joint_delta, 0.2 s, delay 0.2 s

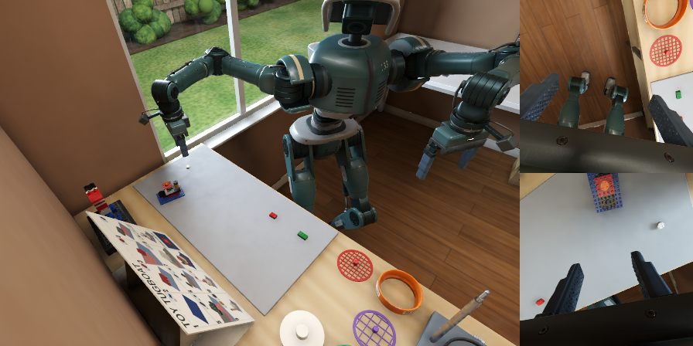R joints 87 147 -83 111 95 -95 41, 35 -605 213, 0 0 -100, -97 -23 0, 59. L joints 110 14 -92 80 -72 96 -114, 475 21 311, 0 0 -100, 0 -100 0, 110. Torso joints 365. Base. Camera 851 -540 797, -71 18 -68, 28 96 -4

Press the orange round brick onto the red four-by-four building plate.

done
